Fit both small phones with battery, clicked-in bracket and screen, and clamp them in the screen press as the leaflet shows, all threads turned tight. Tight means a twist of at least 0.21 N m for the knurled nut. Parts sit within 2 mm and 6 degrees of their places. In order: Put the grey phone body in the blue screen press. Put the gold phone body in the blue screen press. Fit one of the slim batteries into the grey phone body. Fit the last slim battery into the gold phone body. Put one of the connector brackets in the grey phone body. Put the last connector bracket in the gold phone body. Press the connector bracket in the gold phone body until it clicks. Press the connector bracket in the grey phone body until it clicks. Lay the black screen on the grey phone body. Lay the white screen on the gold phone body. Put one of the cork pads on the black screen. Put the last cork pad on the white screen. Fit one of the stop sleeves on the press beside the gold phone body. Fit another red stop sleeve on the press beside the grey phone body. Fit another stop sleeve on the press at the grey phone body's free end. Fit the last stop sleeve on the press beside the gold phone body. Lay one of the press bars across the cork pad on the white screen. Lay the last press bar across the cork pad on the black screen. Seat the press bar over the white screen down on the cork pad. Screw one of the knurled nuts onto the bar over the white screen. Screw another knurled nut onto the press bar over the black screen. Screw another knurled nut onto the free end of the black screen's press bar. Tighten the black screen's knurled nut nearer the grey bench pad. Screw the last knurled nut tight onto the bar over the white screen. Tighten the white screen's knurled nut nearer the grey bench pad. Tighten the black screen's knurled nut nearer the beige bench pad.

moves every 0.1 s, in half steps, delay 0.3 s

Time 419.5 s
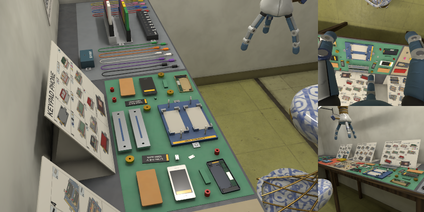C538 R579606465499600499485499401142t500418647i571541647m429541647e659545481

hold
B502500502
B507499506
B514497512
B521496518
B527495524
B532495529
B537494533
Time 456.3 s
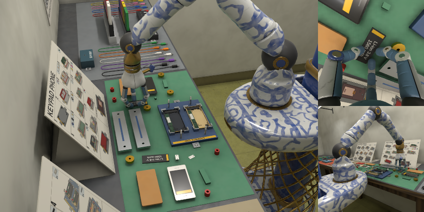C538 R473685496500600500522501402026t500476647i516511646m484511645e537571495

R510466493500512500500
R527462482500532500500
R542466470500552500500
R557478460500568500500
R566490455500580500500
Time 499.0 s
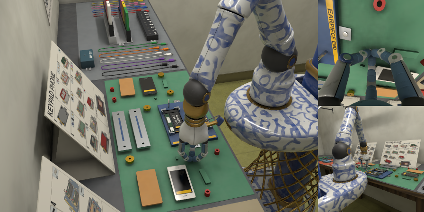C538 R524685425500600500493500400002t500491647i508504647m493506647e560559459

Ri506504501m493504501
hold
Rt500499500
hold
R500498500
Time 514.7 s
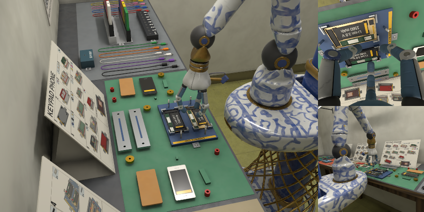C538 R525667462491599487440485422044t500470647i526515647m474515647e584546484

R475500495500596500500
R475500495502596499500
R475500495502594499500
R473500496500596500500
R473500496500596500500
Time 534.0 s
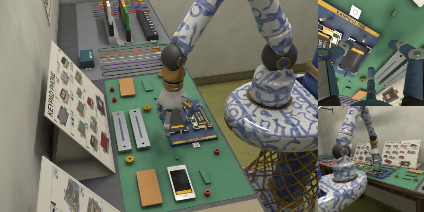C538 R509671443500600500402500478081t500452646i542524646m458524646e556556479

R505500394
R505502401
R503512414
R504522433
R504528462
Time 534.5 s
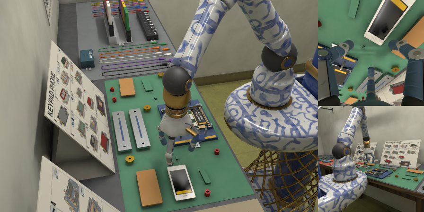C538 R510671413500600500402500480081t500452646i542524646m458524646e550563464

R502526484
R499516496
hold
hold
hold
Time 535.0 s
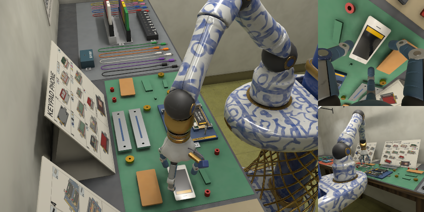C538 R511678400500600500402500480081t500452646i542524646m458524646e546569457

hold
R499508503500502500500t500497500i502501500m498501500
R498516504
R497520502i502501500m498501500
R498518501
R500514500
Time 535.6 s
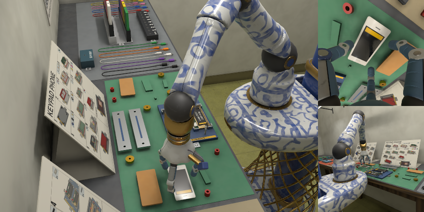C538 R511679400500600500402500480083t500451646i542525646m458525646e546569456

R500510500
R500506500
hold
hold
hold
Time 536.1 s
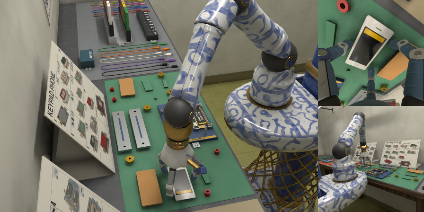C538 R510683400500600500402500480085t500449646i544525646m456525646e544571455

Rt500506500i495497500m505497500
Rt500511500i490494500m510494500
Rt500512500i490494500m510494500
Rt500512500i490494500m510494500
Rt500503500i497498500m503498500
Rt500505499i493495499m506496499
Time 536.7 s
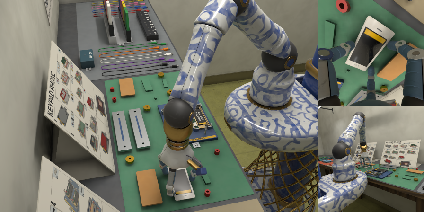C538 R510683400500600500402500480071t500457647i538522647m462522646e544571455

Rt500504499
Rt500505499m506495499
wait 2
R501500502
R500498500
R500494500
R500490500
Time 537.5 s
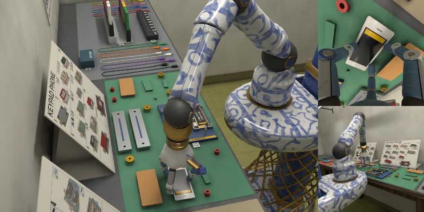C538 R510683400500600499402500480059t500461647i531520647m470520647e544571455

R501476504
R502462511
R506452527
R511448550
R518460574502498499500e533456557
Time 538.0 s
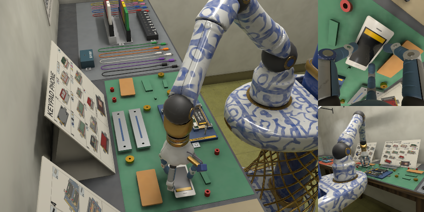C538 R511678401500600499402500480058t500461647i530520647m470519647e546568457

R523476593
R525488601
R527496604
R527500604502498499500
R526500605
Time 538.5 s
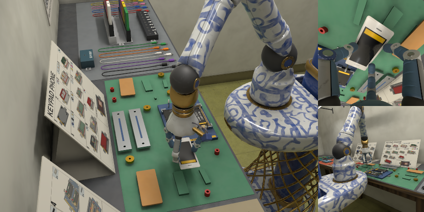C538 R516669423500600500402500479058t500461647i530520647m470519647e557556472

R525498603501498497500
R527498604
R526502602502498499500
R525506596
R520518582
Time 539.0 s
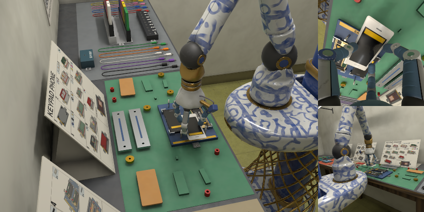C538 R523669452500600499403500478058t500461647i530520647m470519647e571549483

R514530562
R509536535
R504532514500500500500
R502518503
hold
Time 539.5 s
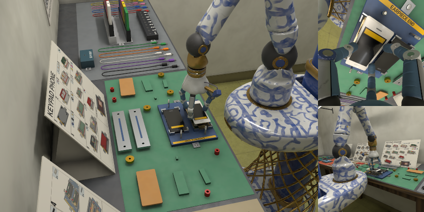C538 R528676471500600500403500477058t500461647i530520647m470519647e574548487

hold
hold
R499502503
R501504504
R501508502
R502510499
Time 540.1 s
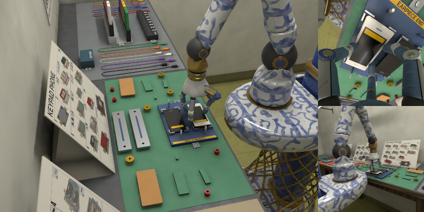C538 R528678472500600500403500477058t500461647i530520647m470519647e572549487

R500510500
R500508500
hold
hold
Ri497496499
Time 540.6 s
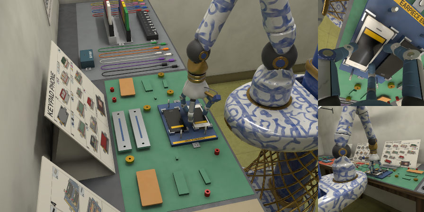C538 R528680472500600500403500477058t500461647i530520647m470519647e569550488

Rt500502499i501498499m499498499
Rt500496500i507502500m493502500
Rt500492500i511504500m489504500
Rt500491500i511505501m488505501
Rt500492500i508504500
Rt500497500i503502500m497502500
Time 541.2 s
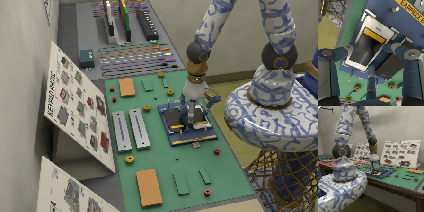C538 R528681472500600500403500477066t500458647i535521646m466520646e569550488

Ri501500500
Rt500501500
R500498500
R498492501
R497478502
R490464507
R471458521
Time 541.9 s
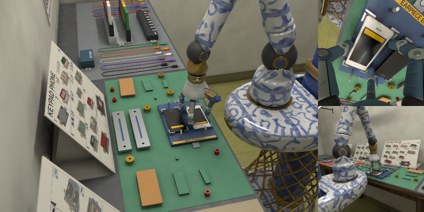C538 R528680472500600500403500477081t500451647i542524647m458524647e570549488

R452460536500502500500
R434474548
R420488557
R415498563
R416500562501502502500
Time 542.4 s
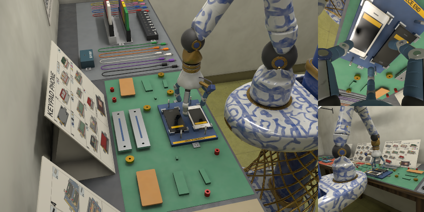C538 R520671478500600500403500478081t500451647i542524647m458524647e573549490

R416500562e446530538
R415502560501502502500
R416502562
R416500562501502502500
R416502562
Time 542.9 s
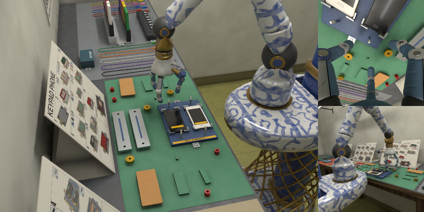C538 R497670495501600499402500479081t500451647i542524647m458524647e557556500

R415502560
R415502560501502502500
R419504558
R432516549
R446528538
